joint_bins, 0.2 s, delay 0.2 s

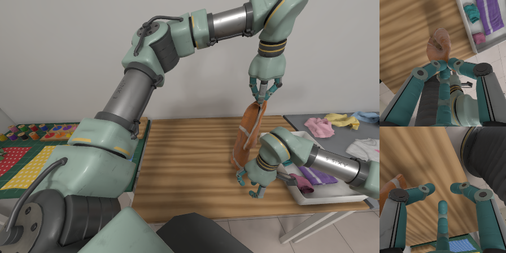R joints 85 11 -93 99 -127 100 78, 447 39 929, 1 7 -100, -94 34 1, 31, tips 0 -24 146, 20 12 147, -20 12 147. L joints 116 26 -92 81 -116 114 -26, 578 126 1210, 24 -4 -97, 68 -70 20, 4, tips 0 19 147, 4 2 148, -6 1 148. Torso joints 394. Base. Head 37 39. Camera 95 52 1439, 61 47 -63, 61 -80 0

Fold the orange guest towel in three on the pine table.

128 128 128 128 128 128 128 55 128 128 128 128 128 128 128 128 128 122 140 132 140 130 122 130 34 128 128 128 128 128 128 128 128 128 128 128 128 128 128 128
